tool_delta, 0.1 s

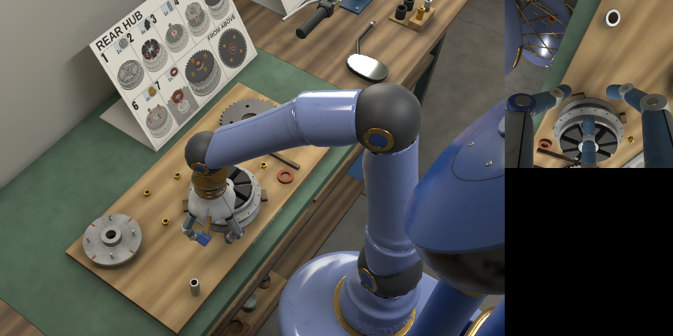R -70 1055 628, 1 100 1, -81 1 59, 52, tips 0 -34 147, 29 17 146, -29 17 147. Camera 1157, 0 80 60, 100 0 0

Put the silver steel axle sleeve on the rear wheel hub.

R554486504500501500499t500500500i500500500m500500500
